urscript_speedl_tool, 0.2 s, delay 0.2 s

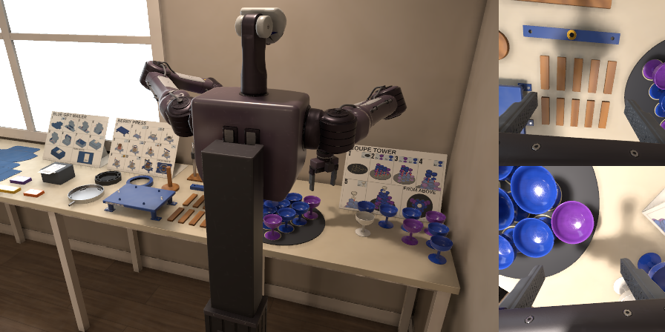R 299 702 1376, 0 100 0, 90 0 44, 96. L -168 612 1560, 0 100 0, 94 0 -33, 110. Base. Camera 877, 0 41 91, 100 1 0

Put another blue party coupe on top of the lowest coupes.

speedl(in_tool([-0.114, 0.207, 0.042, 0.01, 0.00, -0.12]), a=5) # right
rq_move(34) # right
speedl(in_tool([0.000, 0.000, 0.000, 0.00, 0.00, 0.00]), a=5) # left
rq_move(0) # left
set_base([0.000, 0.000, 0.00])
